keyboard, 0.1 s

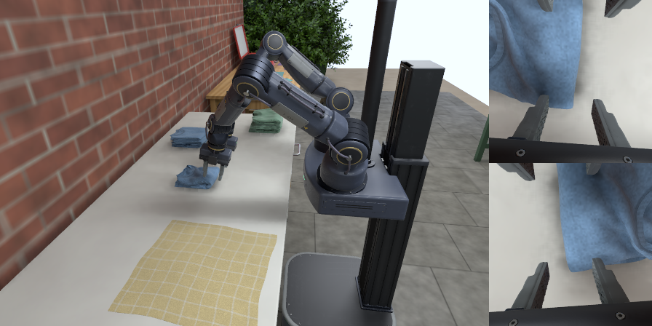R -121 598 1174, -21 98 -3, -96 -20 17, 50. L -139 598 1067, -19 98 10, 96 21 -17, 50. Base. Camera 1457, -1 46 89, 100 3 0

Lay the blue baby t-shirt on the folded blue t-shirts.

R> f3 s1 l1 L> a1 f3 l1
